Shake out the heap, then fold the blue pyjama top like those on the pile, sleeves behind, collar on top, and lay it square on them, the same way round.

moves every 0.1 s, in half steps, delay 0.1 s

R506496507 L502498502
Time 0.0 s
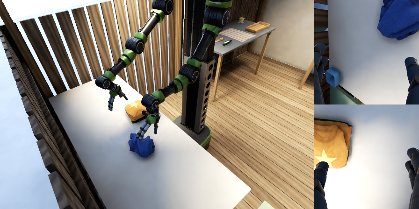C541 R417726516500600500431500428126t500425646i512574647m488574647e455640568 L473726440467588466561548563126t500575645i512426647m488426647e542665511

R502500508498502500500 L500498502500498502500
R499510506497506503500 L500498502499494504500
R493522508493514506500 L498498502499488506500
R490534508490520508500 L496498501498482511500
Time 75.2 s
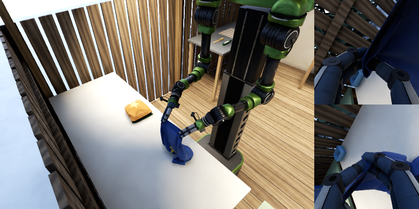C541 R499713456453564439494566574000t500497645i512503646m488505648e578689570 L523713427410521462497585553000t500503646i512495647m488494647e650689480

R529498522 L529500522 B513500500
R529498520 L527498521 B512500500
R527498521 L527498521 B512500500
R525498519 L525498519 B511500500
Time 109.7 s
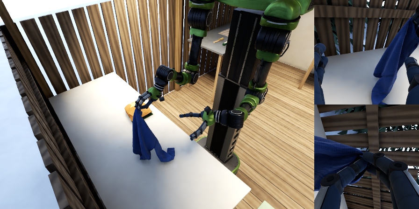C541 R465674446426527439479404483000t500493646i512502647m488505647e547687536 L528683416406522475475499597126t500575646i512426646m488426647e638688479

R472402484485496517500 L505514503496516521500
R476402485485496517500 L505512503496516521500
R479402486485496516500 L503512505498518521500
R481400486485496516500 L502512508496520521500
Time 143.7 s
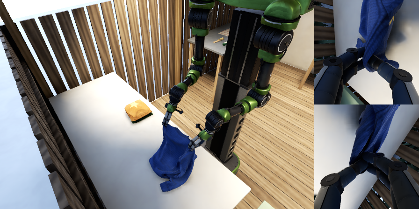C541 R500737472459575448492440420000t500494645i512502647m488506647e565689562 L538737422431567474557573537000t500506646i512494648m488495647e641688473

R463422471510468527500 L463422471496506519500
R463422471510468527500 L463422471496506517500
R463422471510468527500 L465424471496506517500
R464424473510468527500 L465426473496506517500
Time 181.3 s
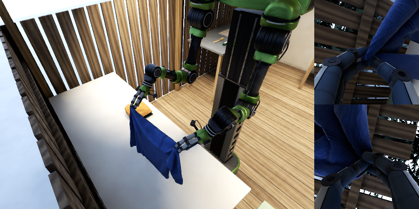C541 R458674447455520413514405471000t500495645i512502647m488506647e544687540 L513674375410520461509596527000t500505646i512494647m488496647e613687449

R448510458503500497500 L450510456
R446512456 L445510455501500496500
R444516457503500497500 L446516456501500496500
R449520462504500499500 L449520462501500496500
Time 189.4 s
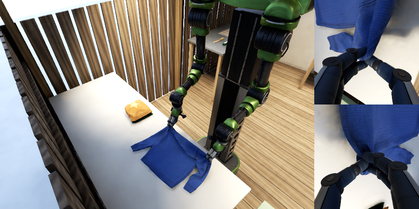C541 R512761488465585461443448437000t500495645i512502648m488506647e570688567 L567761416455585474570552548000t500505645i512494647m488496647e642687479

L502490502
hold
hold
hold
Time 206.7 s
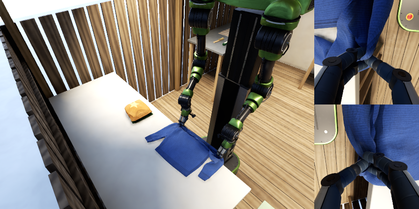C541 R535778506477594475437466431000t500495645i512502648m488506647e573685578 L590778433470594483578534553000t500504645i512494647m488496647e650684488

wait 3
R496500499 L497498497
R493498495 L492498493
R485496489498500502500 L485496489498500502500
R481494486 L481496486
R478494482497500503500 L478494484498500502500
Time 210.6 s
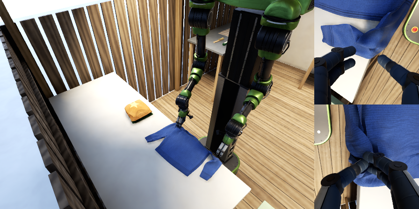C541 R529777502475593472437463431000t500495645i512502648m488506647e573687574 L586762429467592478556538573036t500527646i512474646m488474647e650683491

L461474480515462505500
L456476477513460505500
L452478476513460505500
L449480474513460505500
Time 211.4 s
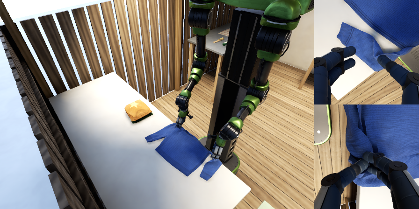C541 R529777501475593472437463431000t500495645i512502648m488506647e572687574 L573756422471593478521528594036t500527646i512474646m488474647e642687482

L449496474515462505500
L450498476515462505500
L452500478517462502500
L450502476517462502500
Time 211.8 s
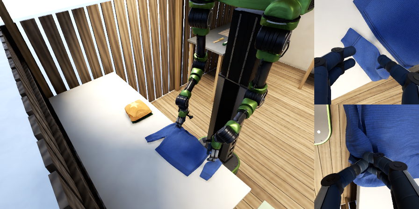C541 R529777501475593472437463431000t500495645i512502648m488506647e572687574 L564755418474594480498520598036t500527646i512474646m488474647e637689476

L448506478516462501500
L448510476516462501500
L446514477516462501500
L446516477517462502500
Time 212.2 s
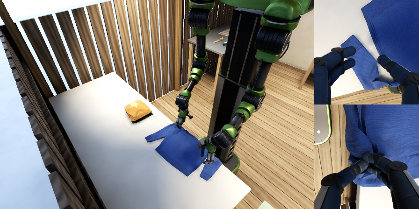C541 R529777501475593472437463431000t500495645i512502648m488506647e572687574 L557756415477596483480512597036t500527646i512474646m488474647e631689470

L444520477517462502500
L442522478517462502500
L440524476519462502500
L440526476519462502500
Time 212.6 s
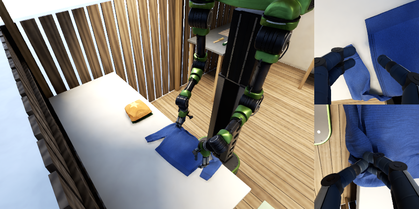C541 R529777501475593472437463431000t500495645i512502648m488506647e572687574 L547760410480597488458502591036t500527646i512474646m488474647e625690463

L444528477516464501500
L449528480515468501500
L458524485511474502500
L467518489509480502500
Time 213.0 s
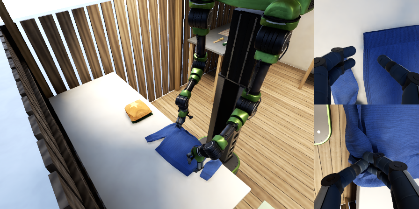C541 R529777501475593472437463431000t500495645i512502648m488506647e572687574 L538764407481598493442494581036t500527646i512474646m488474647e618689456

L478512494
hold
hold
L500498500500498500500
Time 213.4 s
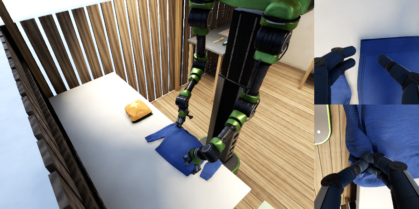C541 R529777501475593472437463431000t500495645i512502648m488506647e573687574 L535767406481598495437492577036t500527646i512474646m488474647e615688453

hold
hold
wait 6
L500504502
L498510500
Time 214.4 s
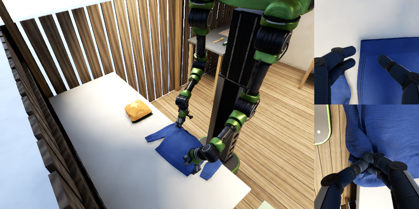C541 R529777501475593472437463431000t500495645i512502648m488506647e573687574 L535766406481598495436492576036t500527646i512474646m488474647e615688453

L496520501
L494526499
L492534500
L492538500
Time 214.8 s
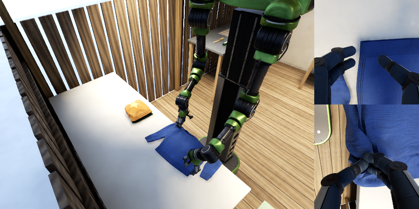C541 R529777501475593472437463431000t500495645i512502648m488506647e573687574 L534769406481598495436492576036t500527646i512474646m488474647e614688452

L496540499
L498536500
L500532500
L500524502
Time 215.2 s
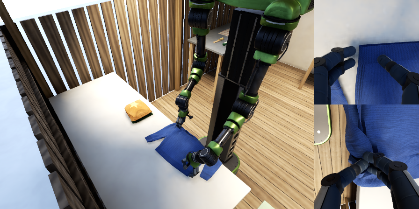C541 R529777501475593472437463431000t500495645i512502648m488506647e573687574 L533775405481598495436491576036t500527646i512474646m488474647e611687450

hold
L502506502
hold
hold
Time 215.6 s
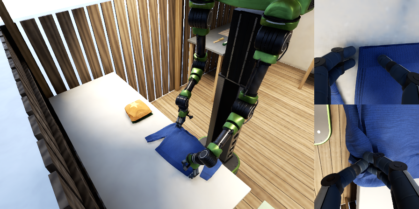C541 R529777501475593472437463431000t500495645i512502648m488506647e573687574 L533778405481598495436492576036t500527646i512474646m488474646e610687449

Lt500496500i500504500m500504500
Lt500495500i500505500
Lt500495500
Lt500495500i500505500m500504500
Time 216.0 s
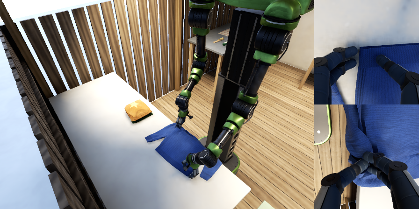C541 R529777501475593472437463431000t500495645i512502648m488506647e572687574 L533778405481598495436492576030t500524646i512477646m488476646e610687449

Lt500495500i500505500
Lt500495500m500504501
Lt500495500i500505500
Lt500495500i500505500m500504501
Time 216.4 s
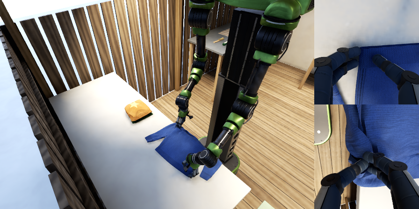C541 R529777501475593472437463431000t500495645i512502648m488506647e573687574 L533778405481598495436492577020t500518646i512482646m488479646e610687449

Lt500495500i500505500m500505500
Lt500495500i500505500m500505500
Lt500495500i500505500m500505500
Lt500495500i500505500m500505500
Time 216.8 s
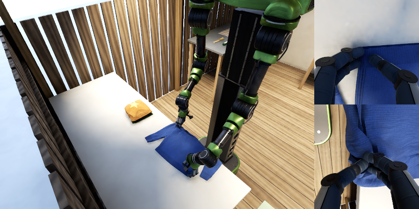C541 R529777501475593472437463431000t500495645i512502648m488506647e572687574 L533778405481598495436492577009t500512646i512488647m488484646e610687449

Lt500495500i500505500m500505500
Lt500495500i500505500m500505500
Lt500495500i500505500m500504500
L500500502t500495500i500505500m500504500
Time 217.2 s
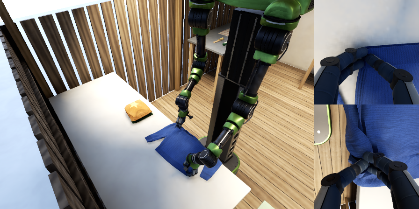C541 R529777501475593472437463431000t500495645i512502648m488506647e573687574 L533778405481598495436492576000t500506646i512494647m488490646e610687449

Lt500496500i500506500m500504500
Lm500504500
Lm500504500
Lm500505500
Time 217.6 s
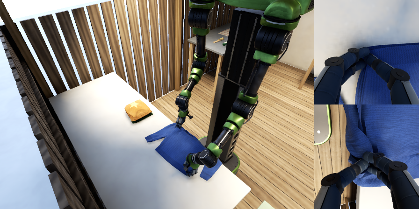C541 R529777501475593472437463431000t500495645i512502648m488506647e573687574 L533778405481598495436492576000t500504647i512496648m488493647e610687449

Lm500505500
Lm500506500
Lt500492496i500507497m500504498
Lt500483491i500514493m500511494
Lt500475485i500520489m500517490
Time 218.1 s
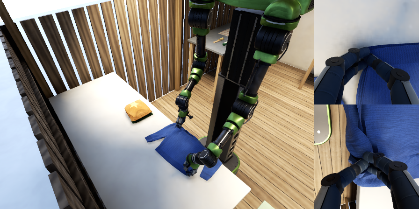C541 R529777501475593472437463431000t500495645i512502648m488506647e573687574 L533778405481598495436492576000t500505647i512497648m488496647e610687449

Lt500475484i500521488m500518490
Lt500479487i500519490m500515492
Lt500486492i500514493m500511495
Lt500490495i500510495m500507497
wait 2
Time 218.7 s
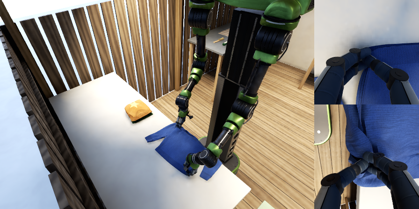C541 R529777501475593472437463431000t500495645i512502648m488506647e573687574 L533778405481598495436492576000t500501645i512498647m488497646e610687449

hold
L500498502500500498500t500491495i500509496m500506497
L500496502499500496500t500503498i500497498m500496499
L500494502501500494500t500514500i500485500m500487500
L498492502500500492500t500524500i500479500m500482500
L498492502502500489500i500483500m500479501
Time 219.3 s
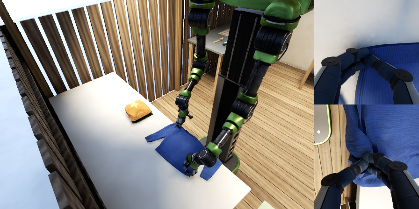C541 R529777501475593472437463431000t500495645i512502648m488506647e573687574 L533778406483598495436493576001t500509645i512491646m488490646e610687449

L497490503501500487500t500516501i500485500
L497490503501498485500
L497490503501498485500t500504500
L498490502501498485500
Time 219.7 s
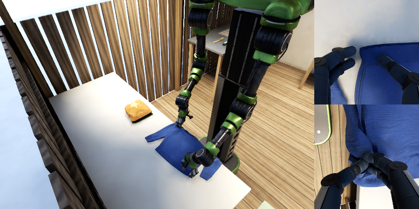C541 R529777501475593472437463431000t500495645i512502648m488506647e573687574 L532777406490599496435497576038t500528646i512474647m488473647e608686448

L498492502501500487500
L501492504500500490500
L501494504500500492500
hold
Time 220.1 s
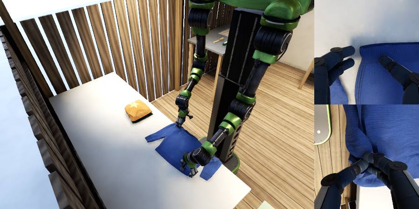C541 R529777501475593472437463431000t500495645i512502648m488506647e573687574 L532776406497600496435501576040t500529645i512472647m488472647e606685447

L500496502
hold
L500498500
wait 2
L500502502
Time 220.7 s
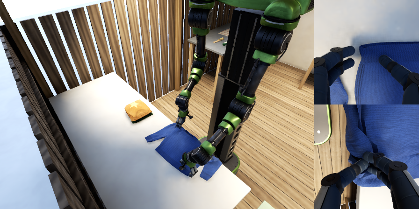C541 R529777501475593472437463431000t500495645i512502648m488506647e573687574 L532775406498600496435502576040t500529645i512472647m488472647e605685446

L501504504
L501506506
L500508508
L500510510
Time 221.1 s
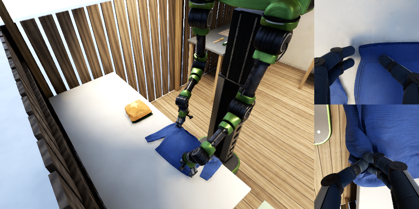C541 R529777501475593472437463431000t500495645i512502648m488506647e573687574 L532776406498600496435502576040t500529645i512472647m488472647e605685446

L500512510
L500512510
L500512510
L500510508
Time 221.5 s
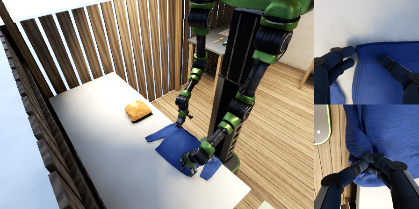C541 R529777501475593472437463431000t500495645i512502648m488506647e573687574 L532778408498600496435502576040t500529645i512472647m488472647e604685446

L499506506
L501506506
Lt500501501
Lt500502501
L503504503
Lt500503501
hold
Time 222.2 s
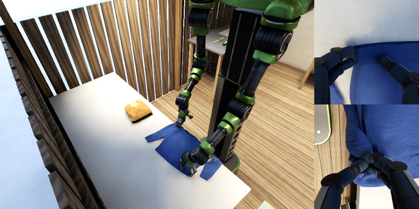C541 R529777501475593472437463431000t500495645i512502648m488506647e573687574 L531779409498600496435501576037t500527645i512472647m488472647e604685446

Lt500498501i500505500m500504500
Lt500497501m500505500
Lt500496501i500506500m500505500
Lt500496500i500506500m500505500
Lt500495500i500506500m500505500
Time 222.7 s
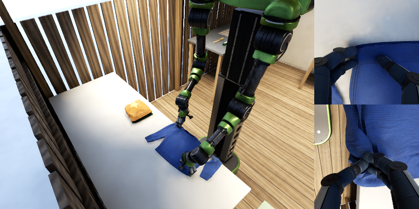C541 R529777502475593472437463431000t500495645i512502648m488506647e572687574 L531778409498600497435501576031t500525645i512477647m488476647e604685446

Lt500495500i500506500m500505500
Lt500495500i500506500m500505500
Lt500496500i500506500m500505500
Lt500496500i500506500m500505500
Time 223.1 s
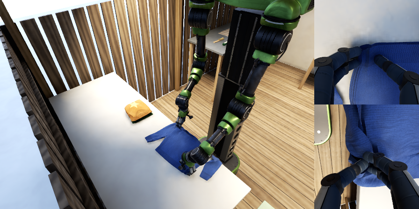C541 R529777501475593472437463431000t500495645i512502648m488506647e572687574 L531779409498600497435501576020t500520645i512484647m488482647e604685446

Lt500496500i500506499m500505500
Lt500496501i500506500m500505500
Lt500496501i500506500m500505500
Lt500496500i500505500m500505500
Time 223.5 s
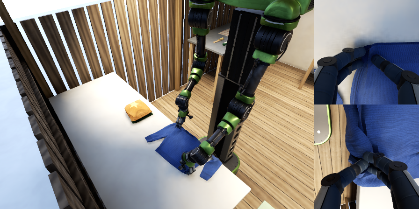C541 R529777502475593472437463431000t500495645i512502648m488506647e572687574 L531779409498600497435501576010t500516645i512490647m488487647e604685446

Lt500499500i500506500m500505500
Lt500501500i500506500m500505500
Li500506500m500506500
Lm500506500
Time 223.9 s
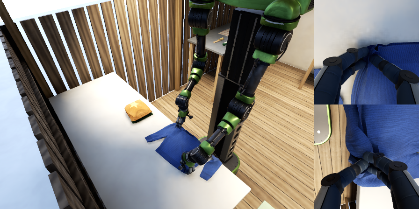C541 R529777502475593472437463431000t500495645i512502648m488506647e572687574 L531778409498600496435501576004t500515645i512496647m488492647e604685446

Li500503499m500506499
Lt500495499i500506497m500504498
Lt500485494i500513493m500510494
Lt500477489i500519489m500516491
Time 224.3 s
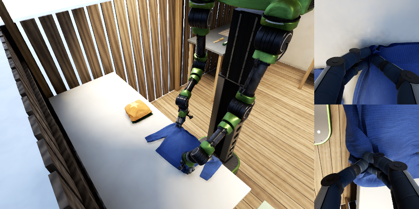C541 R529777501475593472437463431000t500495645i512502648m488506647e572687574 L531778409498600496435501576001t500515645i512498647m488497647e604685446

Lt500476487i500520488m500517490
Lt500477488
Lt500478489
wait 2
Rt500519489i500483490m500483491
Rt500502496i500500496m500498496
Rt500485500i500517499m500515499
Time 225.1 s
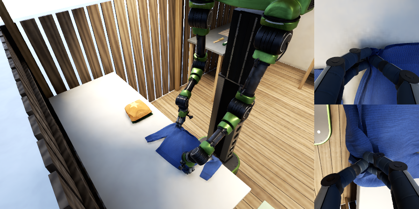C541 R529777501475593472437463431000t500495645i512503648m488506647e573687574 L531779409498600496435502576000t500513644i512499647m488498645e604685446

Rt500478501i500525500m500519499
Rt500474502i500523500m500522500
Rt500486501i500514500m500512500
Ri500505500m500505501
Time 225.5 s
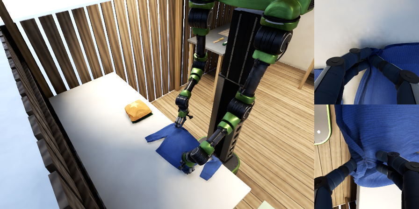C541 R529777501475593472437463431036t500473645i512525647m488526646e573687574 L531779409498600496435502576000t500513644i512499647m488498645e604685446

hold
Ri500499500
Rt500504499i500496499m500497499
Rt500507499i500494499m500495499
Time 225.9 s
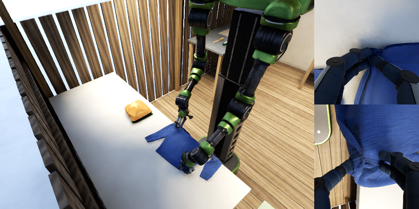C541 R529777501475593472437463431041t500470645i512528647m488528647e572687574 L531779409498600496435502576000t500513644i512499647m488498645e604685446

Rt500506499
Rt500503500
hold
hold
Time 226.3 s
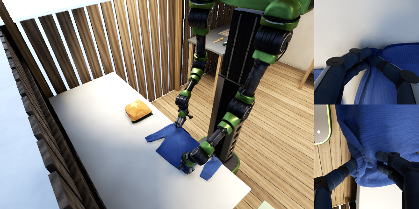C541 R529777501475593472437463431030t500476644i512522646m488524646e573687574 L531779409498600496435502576000t500513644i512499647m488498645e604685446

hold
Rt500499500
R502498502t500499501i500500501
Ri500501501m500500501
hold
hold
Rt500501500i500499500
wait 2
R505486505498504500500m500499500
R508470509496508501500
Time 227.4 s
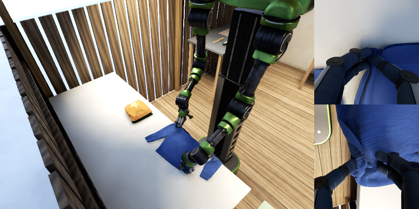C541 R529777502475593472437463431030t500476645i512522647m488524647e573687574 L531779409498600496435502576000t500513644i512499647m488498645e604685446

R511450514494516501500
R512436518492520500500t500497500i500504500m500503500
R509438512491526498500t500495500i500506500m500505500
R503446505492532493500
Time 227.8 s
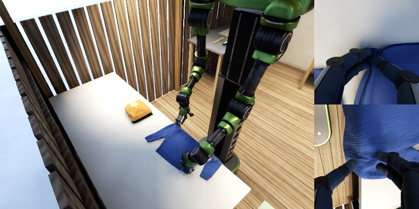C541 R530771503473592472433461437031t500475645i512523647m488524647e575685578 L531779409498600496435502576000t500513644i512499647m488498645e604685446

R497458495494536491500
R491464488495538487500
R483468479493538487500
R478470474493538487500
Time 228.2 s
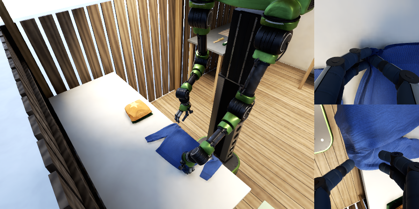C541 R530764503472592473423461449040t500471645i512528647m488528647e577684580 L531779409498600496435502576000t500513644i512499647m488498645e604685446

R473472469493538487500
R470476464495538487500
R467478462495538487500
R464480459495538487500
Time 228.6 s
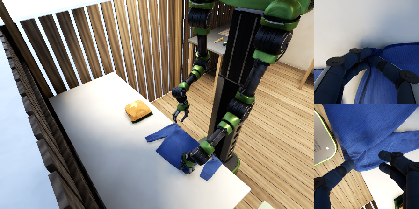C541 R526759499473593476411466470040t500471645i512528647m488528647e577686575 L531779409498600496435502576000t500513644i512499647m488498645e604685446

R462482457495538487500
R462486455493538487500
R461488453493538487500
R461490453493538487500
